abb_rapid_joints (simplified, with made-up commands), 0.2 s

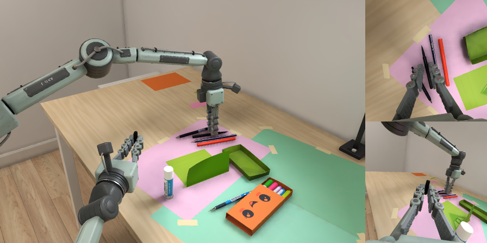R joints 73 3 -86 98 -143 6 -143, 413 369 135, 0 100 0, 100 0 0, 9. L joints -60 129 25 40 134 -76 0, 602 648 29, 8 3 -100, 43 -90 0, 16. Torso joints 207. Camera 631 -272 589, -13 85 -51, 99 15 1
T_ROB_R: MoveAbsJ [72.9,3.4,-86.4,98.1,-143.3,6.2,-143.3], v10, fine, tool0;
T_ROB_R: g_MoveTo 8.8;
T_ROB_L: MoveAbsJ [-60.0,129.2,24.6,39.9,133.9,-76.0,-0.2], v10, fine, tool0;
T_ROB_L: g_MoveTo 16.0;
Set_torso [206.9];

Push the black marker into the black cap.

T_ROB_R: g_MoveTo 0.3;
T_ROB_L: MoveAbsJ [-60.5,128.9,24.7,40.4,133.8,-75.2,0.0], v40, fine, tool0;
